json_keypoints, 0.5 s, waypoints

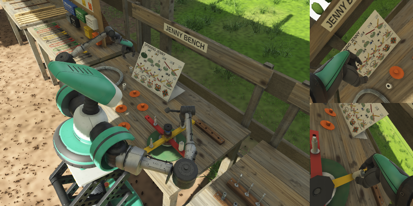R 531 -149 121, 2 0 -100, 70 71 1, 14, tips 15 25 125, 15 62 126, 6 45 65, -10 42 58, -22 41 52. L 551 443 273, 2 1 -100, -97 23 -1, 27, tips 15 -18 124, 15 -76 126, 7 -43 74, -10 -40 66, -21 -39 59. Base. Camera -146 -761 1081, 45 59 -67, 79 -61 0
{"right": {"points": [527.7, -148.7, 241.4, 518.7, -161.2, 121.3, 542.3, -137.1, 121.7], "thumb": [15.3, 24.5, 124.6], "index": [15.3, 61.8, 125.9], "middle": [6.3, 44.8, 64.6], "ring": [-10.3, 41.9, 57.8], "little": [-21.6, 40.9, 52.1]}, "left": {"points": [549.0, 442.0, 392.5, 528.1, 448.4, 272.2, 573.6, 437.6, 272.9], "thumb": [14.5, -17.8, 124.3], "index": [14.7, -76.0, 125.7], "middle": [6.7, -43.2, 74.0], "ring": [-9.7, -40.5, 65.7], "little": [-21.0, -39.2, 59.5]}, "base": [0.0, 0.0, 0.000]}

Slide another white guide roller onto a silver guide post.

{"right": {"points": [529.3, -155.6, 272.7, 515.0, -172.8, 152.4, 549.0, -139.4, 153.0], "thumb": [15.2, 14.7, 124.5], "index": [15.3, 75.5, 125.6], "middle": [6.3, 43.9, 69.7], "ring": [-10.3, 40.9, 61.8], "little": [-21.5, 40.9, 53.1]}, "left": {"points": [527.7, 445.0, 331.4, 502.4, 463.1, 211.0, 555.6, 425.9, 211.8], "thumb": [14.5, -5.3, 124.2], "index": [14.8, -87.4, 125.6], "middle": [6.6, -43.4, 73.8], "ring": [-9.8, -40.8, 64.9], "little": [-20.7, -39.3, 59.6]}, "base": [0.0, 0.1, 0.001]}
